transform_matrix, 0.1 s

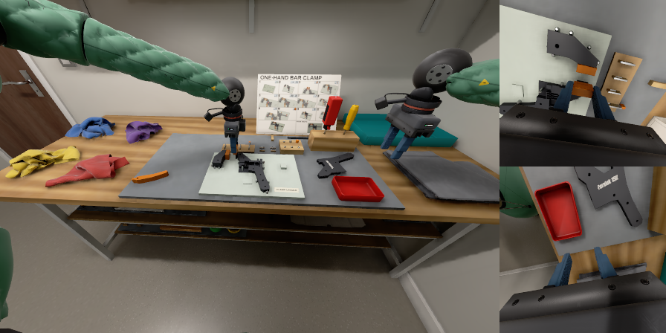R 593 -401 155, 0 0 -100, 100 0 0, 43. L 710 94 75, 0 0 -100, 100 0 0, 35. Base. Head 3 38. Camera 146 2 434, 78 4 -63, 5 -100 0
right matrix: 0.001 1.000 -0.003 0.593 1.000 -0.001 0.001 -0.401 0.001 -0.003 -1.000 0.155; gripper: 0.043
left matrix: 0.005 1.000 0.002 0.710 1.000 -0.005 0.003 0.094 0.003 0.002 -1.000 0.075; gripper: 0.035
base: 0.000 0.000 0.000
head: 0.055 0.672

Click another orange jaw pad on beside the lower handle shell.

right matrix: 0.001 1.000 -0.002 0.593 1.000 -0.001 0.001 -0.401 0.001 -0.002 -1.000 0.155
left matrix: 0.004 1.000 0.002 0.710 1.000 -0.004 0.003 0.094 0.003 0.002 -1.000 0.072; gripper: 0.024
